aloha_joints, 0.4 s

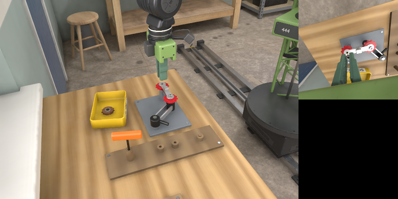R joints 5 44 93 0 44 -164, 918 -82 85, 0 0 -100, 37 93 0, 9. Torso joints 520. Camera 1354 425 517, -48 -64 -60, -77 64 -7
[0.094, 0.763, 1.615, -0.004, 0.766, -2.859, 0.08, 0.520]

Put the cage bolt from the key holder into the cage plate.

[0.097, 0.771, 1.621, 0.002, 0.752, -2.878, 0.00, 0.520]
